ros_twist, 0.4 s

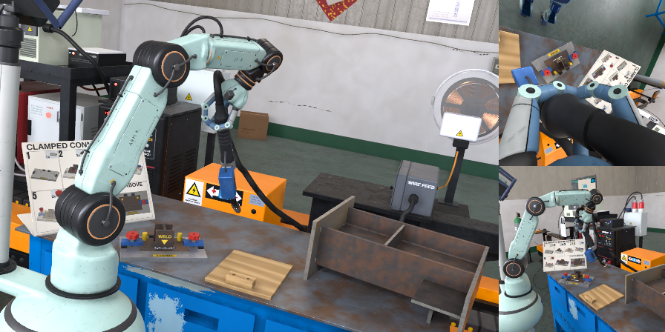R 419 -70 1331, -20 51 -83, 32 84 44, 3, tips 0 -15 131, 5 -5 133, -5 -4 134. Base. Camera -929 -681 1624, 91 32 -26, 36 -93 13

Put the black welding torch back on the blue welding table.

twist: {linear: {x: 0.000, y: 0.000, z: 0.000}, angular: {x: 0.00, y: 0.00, z: 0.00}}
gripper: {position: 0.014}
thumb: {thumb_x: 0.000, thumb_y: 0.000, thumb_z: 0.000}
index: {index_x: 0.000, index_y: 0.000, index_z: 0.000}
middle: {middle_x: 0.000, middle_y: 0.000, middle_z: 0.000}
cmd_vel: {linear: {x: 0.031, y: 0.023}, angular: {z: 0.000}}
